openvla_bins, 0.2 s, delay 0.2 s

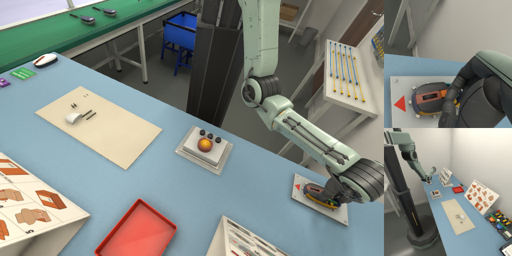R 444 226 602, -14 67 73, 92 -19 35, 0, tips 22 48 128, 25 63 130, 8 53 82, -14 50 73. Base. Camera 621, 11 -64 -76

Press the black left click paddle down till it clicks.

127 127 128 123 160 174 0 128 128 128 128 128 128 128 128 128 128 128 128 128 128 128
